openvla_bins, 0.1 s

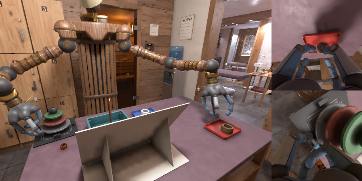R -534 222 699, 30 85 43, 71 11 -70, 54, tips 0 -31 181, -26 0 114, 0 43 179, -12 12 180. L 485 136 770, 12 99 3, 43 -8 90, 57, tips 0 17 179, 17 0 179, 1 -59 179, -59 0 179. Base. Camera 469, 1 -95 -32

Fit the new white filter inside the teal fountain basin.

128 128 128 128 128 128 52 128 128 128 128 128 128 128 128 128 128 128 128 108 123 134 131 147 134 74 128 128 128 128 128 128 128 128 128 128 128 128 128 128 128
